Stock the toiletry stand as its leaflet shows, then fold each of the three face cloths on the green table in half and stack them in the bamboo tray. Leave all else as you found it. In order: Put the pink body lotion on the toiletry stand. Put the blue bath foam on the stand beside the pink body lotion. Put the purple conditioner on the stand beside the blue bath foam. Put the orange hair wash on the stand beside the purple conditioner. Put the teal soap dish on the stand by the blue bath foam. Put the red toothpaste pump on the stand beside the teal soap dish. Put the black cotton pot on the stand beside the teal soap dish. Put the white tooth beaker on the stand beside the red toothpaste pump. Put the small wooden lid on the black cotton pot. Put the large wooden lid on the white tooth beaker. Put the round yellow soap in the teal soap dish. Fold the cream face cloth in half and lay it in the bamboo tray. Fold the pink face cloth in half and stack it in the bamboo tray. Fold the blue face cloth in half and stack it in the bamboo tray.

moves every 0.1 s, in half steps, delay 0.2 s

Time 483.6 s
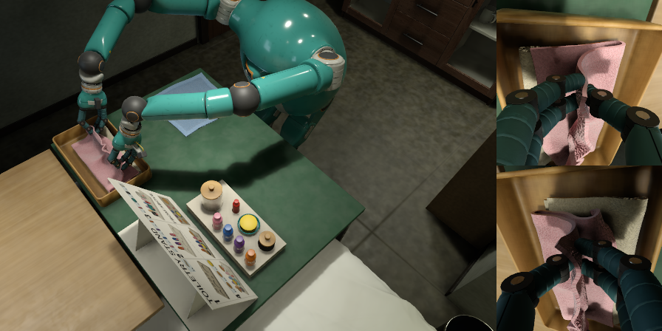C554 R381745456484593467572534561000t500493646i512503647m488504647e414679545 L410745424465593487434466433000t500508645i512497646m488497647e505684438

R498452500 L500452500
R500452502 L501450504
R503450503 L503450505502500498500
R505446505502498498500e509472502 L508448506
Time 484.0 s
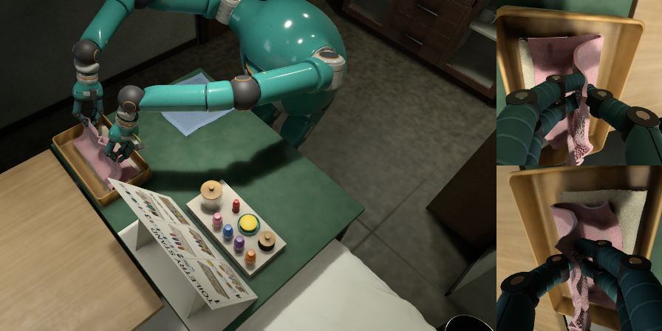C554 R381735455484593467572534561000t500493646i512503647m488504647e415675546 L410735423465593487434466433000t500508645i512497646m488497647e505679439

R508446508 L511444512
R510444510502500498500 L513444513502500498500
R511446512 L514446515
R509448510503500497500 L512448516503502497500
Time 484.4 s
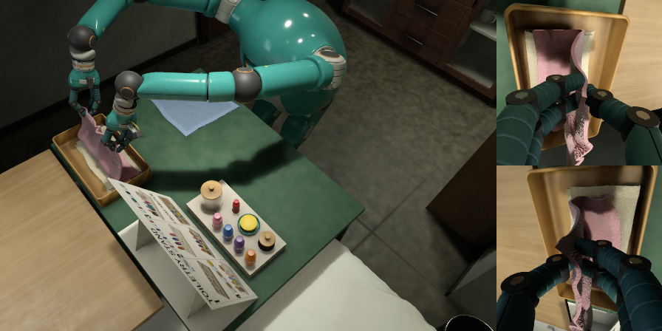C554 R382724457485593467571533562000t500493646i512503647m488504647e417669547 L412723425466593487433467433000t500508645i512497646m488497647e506673440

R510452510 L513450511
R510456508503498497500 L513456511503500497500
R508456508 L511458512503500497500
R508458508503500497500 L509458510503500497500
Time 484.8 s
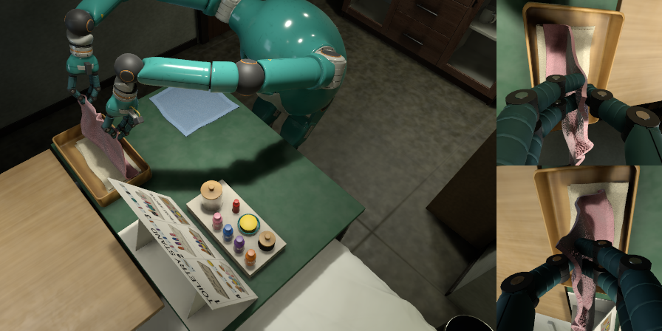C554 R384713459487594469572531562000t500493646i512503647m488504648e418665547 L415712428468594489432469433000t500508645i512497646m488497647e507668441

R508458508503500495500 L510458510503500495500
R508460506503500495500 L510460510503502495500
R508462506503500497500 L509462510
R508466506503498497500 L508468508502500498500
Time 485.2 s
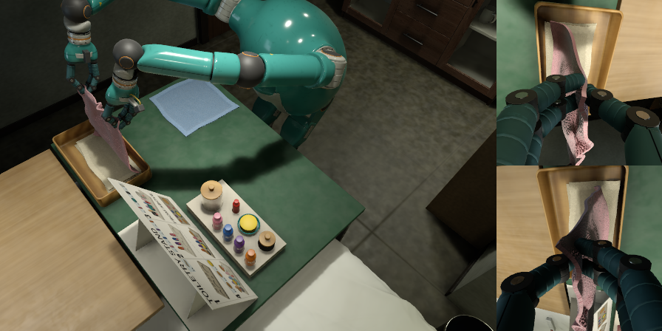C554 R386704461490595471572527563000t500493646i512503647m488504648e420662546 L417703430471595492431473433000t500508645i512497646m488497647e506664446

R506474507503498497500 L508472508503500497500
R503482505 L506480507
R503488503 L503488503502500498500
R502494500
